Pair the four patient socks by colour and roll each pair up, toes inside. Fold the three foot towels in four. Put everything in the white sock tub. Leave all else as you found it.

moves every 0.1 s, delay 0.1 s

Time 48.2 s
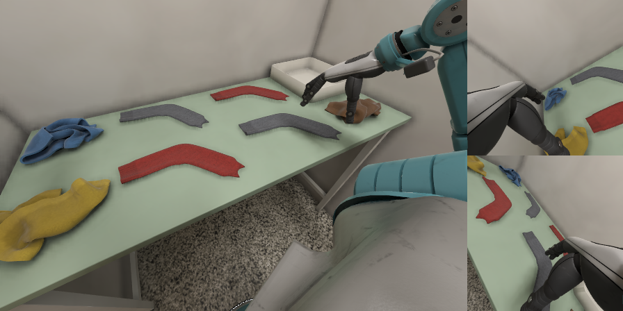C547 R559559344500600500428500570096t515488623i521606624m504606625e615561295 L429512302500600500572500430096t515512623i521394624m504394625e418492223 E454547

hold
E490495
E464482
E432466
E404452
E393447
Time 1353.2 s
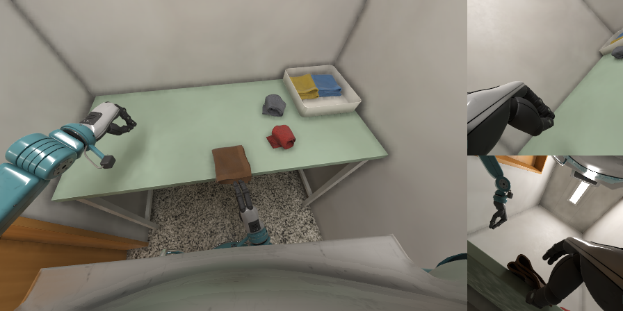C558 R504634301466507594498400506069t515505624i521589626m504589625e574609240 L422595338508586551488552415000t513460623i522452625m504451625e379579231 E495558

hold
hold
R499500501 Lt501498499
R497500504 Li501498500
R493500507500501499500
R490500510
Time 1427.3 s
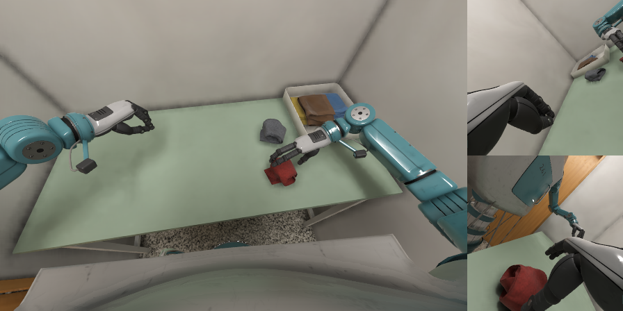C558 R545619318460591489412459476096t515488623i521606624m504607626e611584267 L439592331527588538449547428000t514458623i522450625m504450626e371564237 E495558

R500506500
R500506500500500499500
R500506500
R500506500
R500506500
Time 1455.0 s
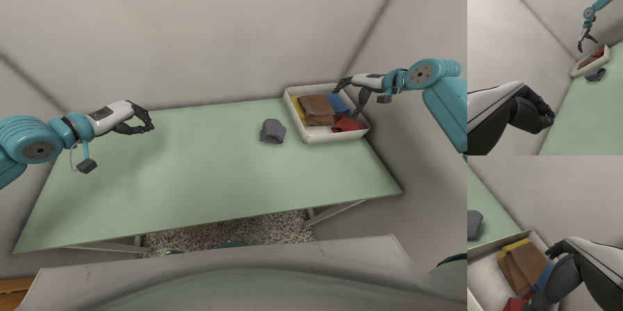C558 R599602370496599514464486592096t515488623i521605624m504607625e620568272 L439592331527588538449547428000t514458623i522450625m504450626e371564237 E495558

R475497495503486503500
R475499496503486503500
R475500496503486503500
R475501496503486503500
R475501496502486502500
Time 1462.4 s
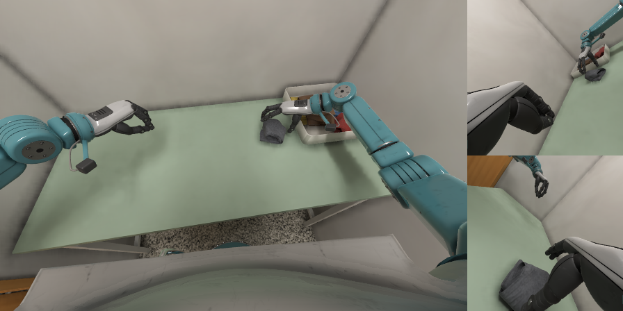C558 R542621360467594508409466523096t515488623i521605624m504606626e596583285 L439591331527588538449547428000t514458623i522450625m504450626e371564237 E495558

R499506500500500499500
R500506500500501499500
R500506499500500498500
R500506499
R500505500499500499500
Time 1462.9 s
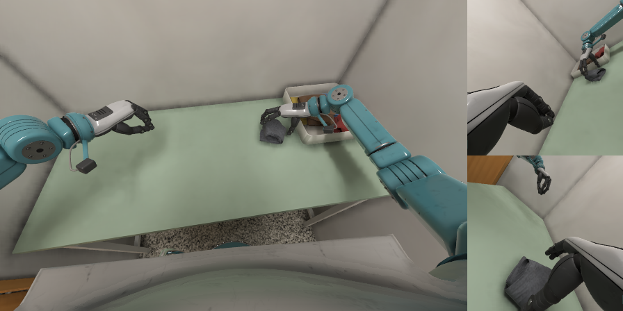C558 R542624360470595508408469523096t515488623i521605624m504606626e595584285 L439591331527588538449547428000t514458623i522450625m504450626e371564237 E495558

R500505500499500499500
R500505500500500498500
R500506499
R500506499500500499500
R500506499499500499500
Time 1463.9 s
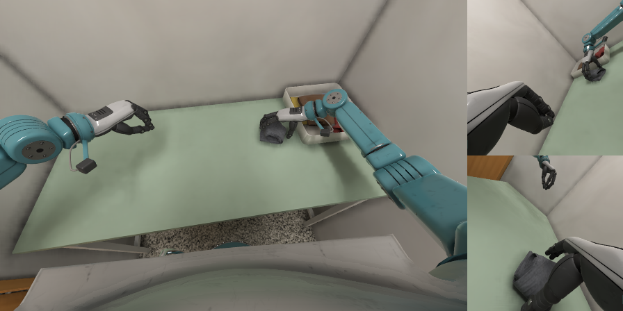C558 R542629360474596507407473523096t515488623i521605624m504606626e594584285 L439591331527588538449547428000t514458623i522450625m504450626e371564237 E495558

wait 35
Rt500508502i500493502m500497500
Rt500514502i500487502m500491500
R499501500500500499500t500516501i500485501m500489500
Rt500512500i500489500m500489500
Rt500510500i500491500m500489500
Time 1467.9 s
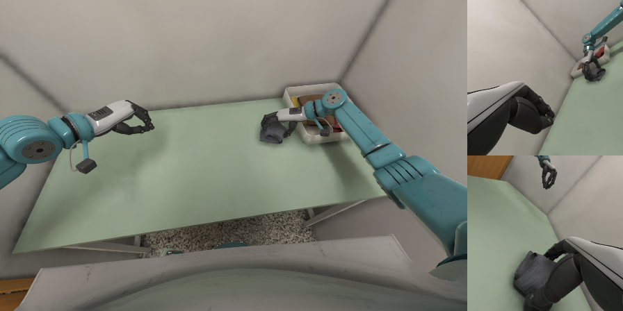C558 R542630360474596507406473523075t515503625i521591626m504597626e594584285 L439591331527588538449547428000t514458623i522450625m504450626e371564237 E495558

R500501500t500512500i500490500m500488500
R500501500500500499500t500512500i500490500m500488500
R500501500t500504500i500491500m500488500
R500501501t500502500m500495500
R500502500499501499500t500502500m500494500
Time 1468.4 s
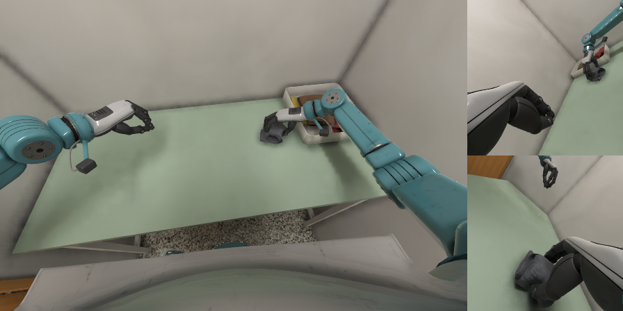C558 R542630360475597507406474523046t515516625i521577626m504579626e594584286 L439591331527588538449547428000t514458623i522450625m504450626e371564237 E495558

Rt500503500
R500501500t501505499i500494499m500497499
Rt501517497i500485497m500494498
R499502500500499499500t502523495i499482496m500492498
Rt501514497i500489498
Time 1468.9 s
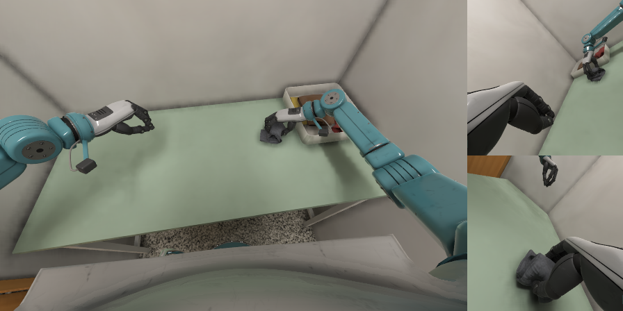C558 R542630360476597506406475524026t516527623i521565624m504572624e594584286 L439591331527588538449547428000t514458623i522450625m504450626e371564237 E495558

R499502500t500503500i500496500m500496500
R500502500t499498501i500498501
R500502500500500499500t499498501m500498501
R500502500t499498501
R500502500i500499500
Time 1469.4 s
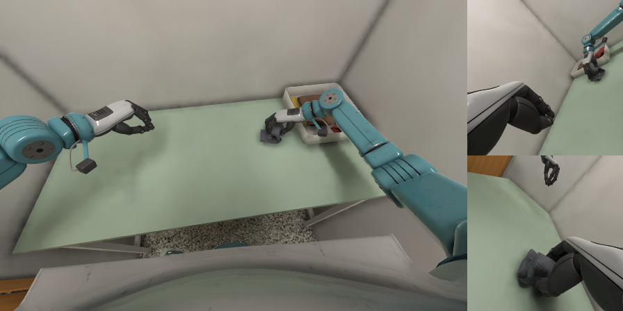C558 R542631360478597506406477524019t516530623i521561625m504567625e593584286 L439591331527588538449547428000t514458623i522450625m504450626e371564237 E495558

Rm500498500
R500502500t500499500
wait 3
R500499500499500499500
R500496499
R500492499
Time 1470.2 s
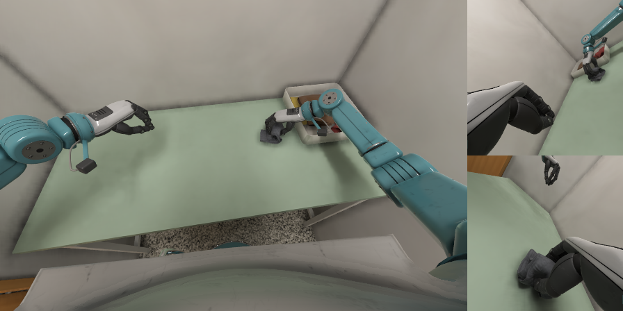C558 R541631360478597505405478524020t515528624i521561625m504565625e593584286 L439591331527588538449547428000t514458623i522450625m504450626e371564237 E495558

R500488500500501499500
R500485501
R500483501499500499500
R500483500499500499500
R500483500499501498500
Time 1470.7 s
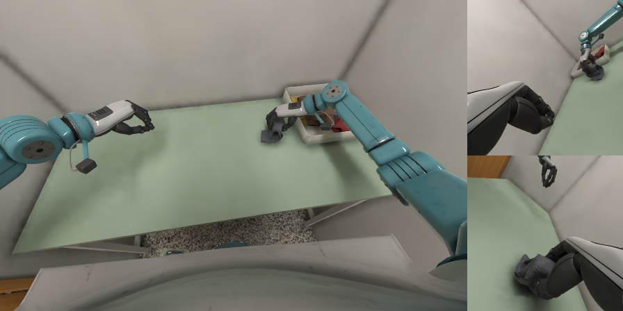C558 R542624360480598505405480524020t515527624i521561625m504565625e595582287 L439591331527588538449547428000t514458623i522450625m504450626e371564237 E495558

R500484500500502499500
R500483501500503499500
R501483501500504499500
R500483501500504499500
R500484501499504499500
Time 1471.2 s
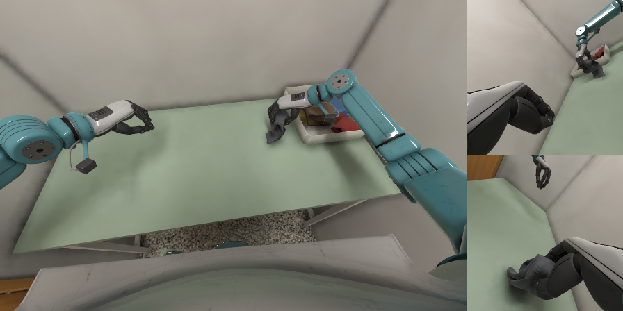C558 R542615360483598505406482529020t515527624i521561625m504565625e598580287 L439591331527588538449547428000t514458623i522450625m504450626e371564237 E495558

R500484501499505499500
R501484501500506499500
R502484502500506499500
R503484503500507500500
R503485504499509499500e508492500
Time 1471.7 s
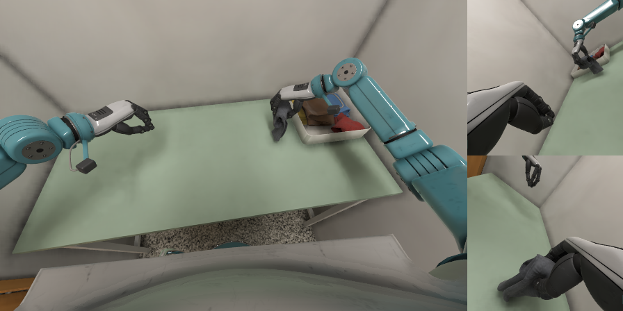C558 R542607361485599506409484539020t515527624i521561625m504565625e600577287 L439591331527588538449547428000t514458623i522450625m504450626e371564237 E495558

R504485504499510499500e508492500
R505485504500511499500
R506486504500511499500
R505488504499510499500
R504491504499508500500
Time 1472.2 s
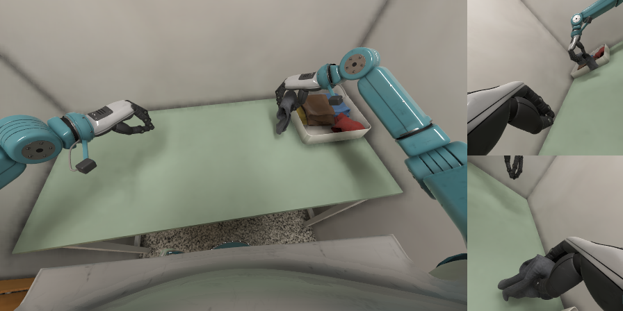C558 R545599363488599508418486555020t515527624i521561625m504565625e604574287 L439591331527588538449547428000t514458623i522450625m504450626e371564237 E495558

R503494503500506500500
hold
hold
R500500500
hold
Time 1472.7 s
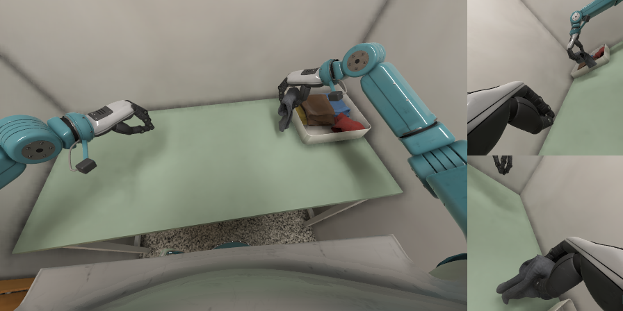C558 R546597364489599508422486561020t515527624i521561625m504565625e605573287 L439591331527588538449547428000t514458623i522450625m504450626e371564237 E495558

hold
R500500500500501500500
hold
hold
hold
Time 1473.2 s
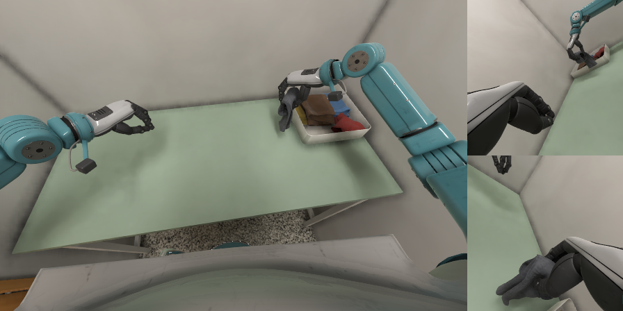C558 R546597364489599508423486562020t515527624i521561625m504565625e605573287 L439591331527588538449547428000t514458623i522450625m504450626e371564237 E495558

hold
hold
hold
hold
R502498502500501499500
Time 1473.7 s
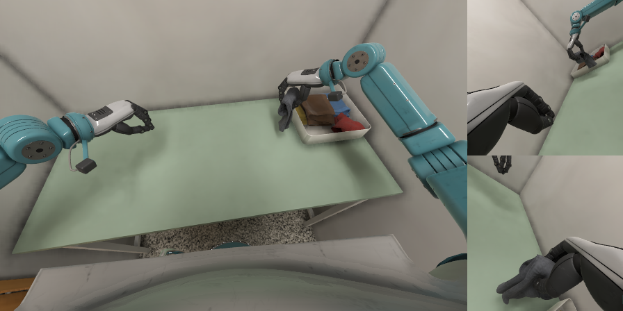C558 R546597364489599508423486562020t515527624i521561625m504565625e605573287 L439591331527588538449547428000t514458623i522450625m504450626e371564237 E495558

R505496504500503499500
R509493507500506500500
R512490510500509500500
R514489513500510500500
R516490514501510500500
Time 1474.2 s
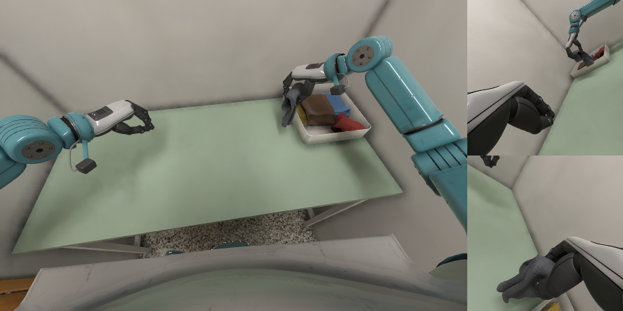C558 R550594367490599509429487569020t515527624i521561625m504565625e605571287 L439591331527588538449547428000t514458623i522450625m504450626e371564237 E495558

R517493514501511500500
R517494514500511500500
R517496515500510500500
R517498515500510499500
R518499515500510499500
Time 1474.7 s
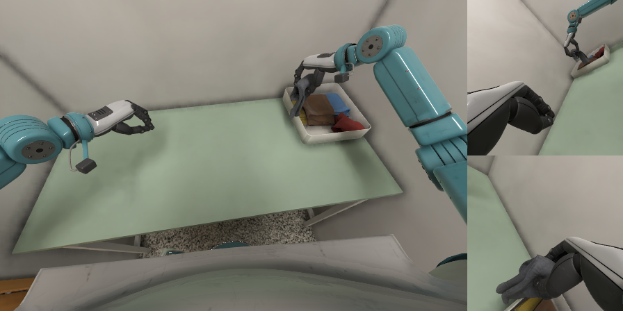C558 R559591375492599511443486581020t515527624i521561625m504565625e606569289 L439591331527588538449547428000t514458623i522450625m504450626e371564237 E495558

R518499515500510500500
R518499515501510500500
R518499515501510500500
R518499516500510500500
R518500516500510500500
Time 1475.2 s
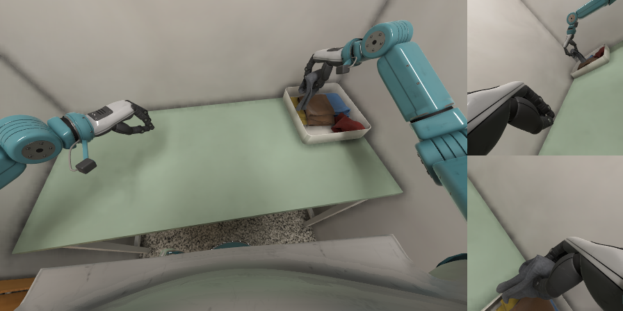C558 R569590383495599513459486590020t515527624i521561625m504565625e605567291 L439591331527588538449547428000t514458623i522450625m504450626e371564237 E495558

R517502515500510500500
R516503515501509499500
R513506515501509499500
R511509513500508500500
R509508510500506500500
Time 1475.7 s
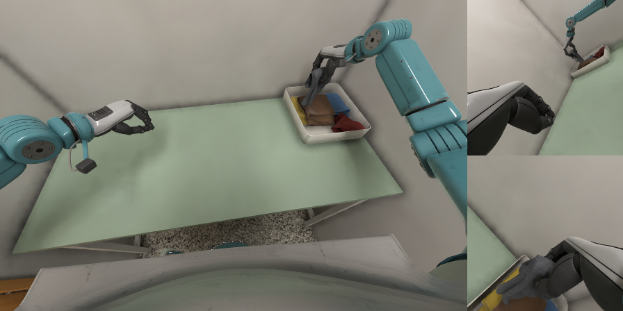C558 R577592391497599513475486596020t515527624i521561625m504565625e602565294 L439591331527588538449547428000t514458623i522450625m504450626e371564237 E495558

R506505507500504500500
R503503503
R501501501501501499500
hold
R500500500500500500500
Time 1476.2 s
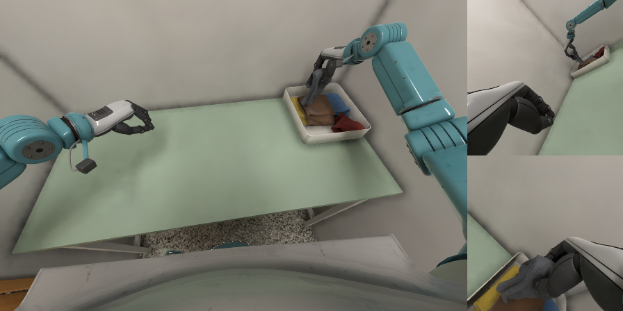C558 R579594394498599514480486597020t515527624i521561625m504565625e600565295 L439591331527588538449547428000t514458623i522450625m504450626e371564237 E495558

R500500500
hold
hold
hold
hold
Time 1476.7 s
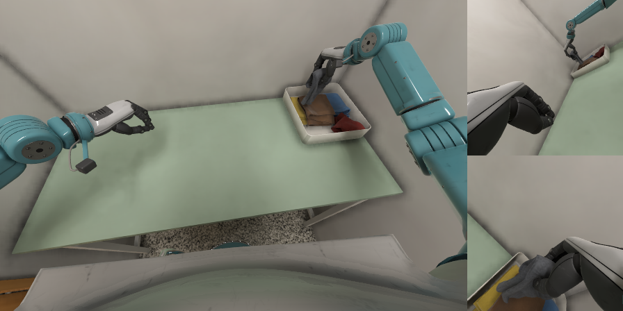C558 R579594394498599514480486597020t515527624i521561625m504565625e600565295 L439591331527588538449547428000t514458623i522450625m504450626e371564237 E495558

hold
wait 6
R500502499
R500504499
R501505499
R501505499
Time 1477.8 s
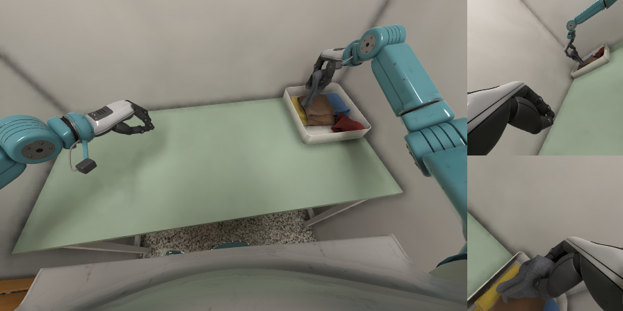C558 R579595393498599514480486597020t515527624i521561625m504565625e600566295 L439591331527588538449547428000t514458623i522450625m504450626e371564237 E495558

R501506498500500501500
R500506498
R500505497
R500505497
R501505497
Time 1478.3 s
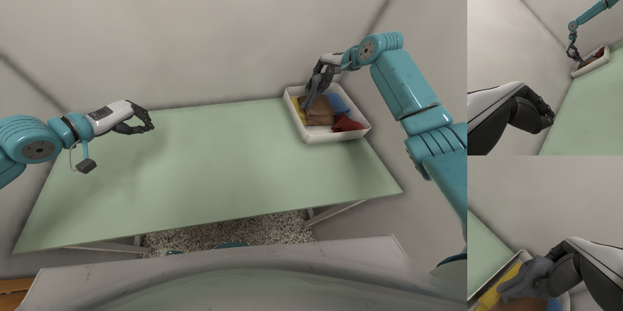C558 R580598392497599514480486597020t515527624i521561625m504565625e601567293 L439591331527588538449547428000t514458623i522450625m504450626e371564237 E495558

R501505497499500500500
R501504496
R501503495
R501503495499500500500
R501503495
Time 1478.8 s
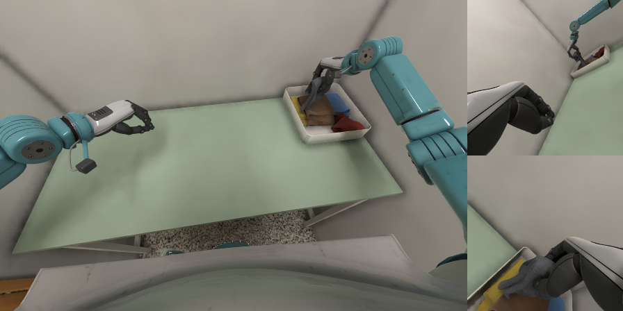C558 R580600390497599513480487597020t515527624i521561625m504565625e602569292 L439591331527588538449547428000t514458623i522450625m504450626e371564237 E495558

R501503495499500500500
R501503495499500499500
R501503495
R501503495499500500500
R501502495498500500500
